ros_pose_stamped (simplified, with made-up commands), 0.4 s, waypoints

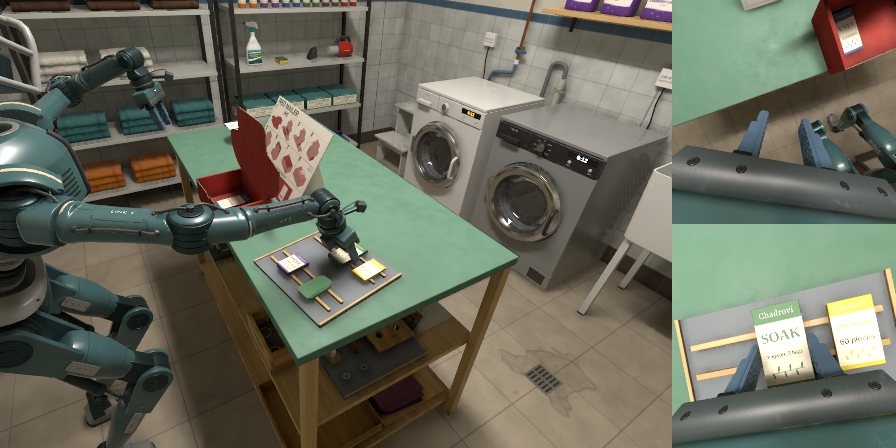R 700 -397 27, 41 5 -91, 12 -99 0, 57. L 426 287 219, 24 -15 -96, -58 -81 -2, 40. Base. Camera 190 -1054 697, 48 67 -57, 83 -56 4
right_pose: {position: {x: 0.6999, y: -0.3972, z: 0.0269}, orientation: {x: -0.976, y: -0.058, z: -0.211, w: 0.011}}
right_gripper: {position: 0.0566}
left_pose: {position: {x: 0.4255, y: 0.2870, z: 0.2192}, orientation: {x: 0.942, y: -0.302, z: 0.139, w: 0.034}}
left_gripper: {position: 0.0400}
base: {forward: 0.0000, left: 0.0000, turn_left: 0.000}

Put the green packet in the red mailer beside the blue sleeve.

right_pose: {position: {x: 0.6978, y: -0.3938, z: 0.0639}, orientation: {x: -0.976, y: -0.058, z: -0.211, w: 0.011}}
right_gripper: {position: 0.0508}
left_pose: {position: {x: 0.4257, y: 0.2871, z: 0.2191}, orientation: {x: 0.942, y: -0.302, z: 0.139, w: 0.034}}
